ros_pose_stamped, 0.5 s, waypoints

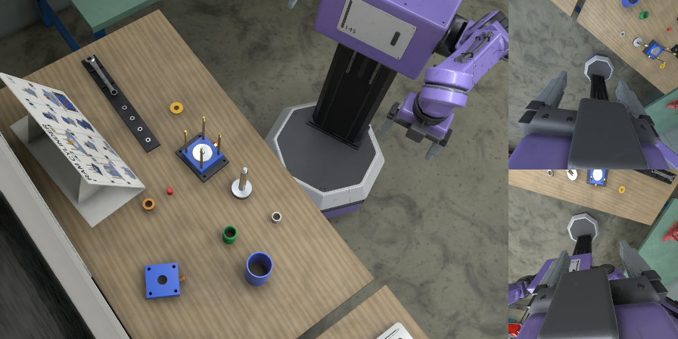R 372 -218 625, -1 0 -100, 0 -100 0, 94. L 540 194 598, -1 0 -100, 0 -100 0, 94. Base. Camera 1238 104 1688, -40 -13 -91, -48 87 9
right_pose: {position: {x: 0.3717, y: -0.2184, z: 0.6251}, orientation: {x: 1.000, y: 0.001, z: -0.004, w: 0.001}}
right_gripper: {position: 0.0940}
left_pose: {position: {x: 0.5401, y: 0.1944, z: 0.5980}, orientation: {x: 1.000, y: 0.000, z: -0.004, w: 0.002}}
left_gripper: {position: 0.0940}
base: {forward: 0.0000, left: 0.0000, turn_left: 0.000}

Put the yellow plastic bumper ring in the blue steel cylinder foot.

right_pose: {position: {x: 0.3613, y: -0.2226, z: 0.6272}, orientation: {x: 1.000, y: 0.001, z: 0.001, w: -0.001}}
left_pose: {position: {x: 0.5308, y: 0.1887, z: 0.6026}, orientation: {x: 1.000, y: 0.000, z: 0.000, w: 0.000}}
base: {forward: 0.0459, left: -0.0024, turn_left: -0.110}
